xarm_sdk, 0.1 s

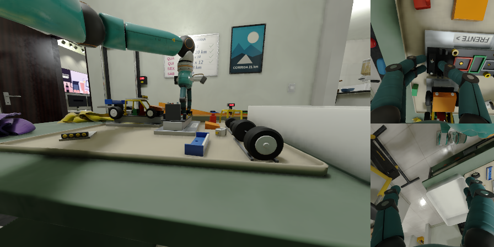R 291 -232 1178, 0 0 -100, 0 100 0, 126, tips 0 -75 146, 12 74 147, -12 74 147. L 581 335 912, 0 1 -100, -91 -41 -1, 22, tips 0 20 145, 12 -20 146, -12 -20 146. Base. Head 34 9. Camera 168 52 935, 82 56 -15, 56 -83 0
right.set_servo_cartesian([291.2, -231.6, 1177.9, 180.0, 0.1, 179.9])
right.set_gripper_position(850)
right.move_thumb(0.0, -74.9, 145.6)
right.move_index(11.5, 73.6, 146.7)
right.move_middle(-11.5, 73.6, 146.7)
left.set_servo_cartesian([580.5, 335.4, 911.7, -179.6, 0.3, -65.7])
left.set_gripper_position(151)
left.move_thumb(0.0, 20.0, 144.9)
left.move_index(11.5, -19.5, 146.2)
left.move_middle(-11.5, -19.5, 146.2)
base.move(0.0, 0.0, 0.0)
head.move(34.3, 8.7)

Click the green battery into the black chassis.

left.set_servo_cartesian([580.2, 337.6, 929.7, -179.6, 0.3, -64.8])
left.set_gripper_position(207)
left.move_thumb(0.0, 25.0, 144.9)
left.move_index(11.5, -24.5, 146.2)
left.move_middle(-11.5, -24.5, 146.2)
head.move(34.2, 8.7)
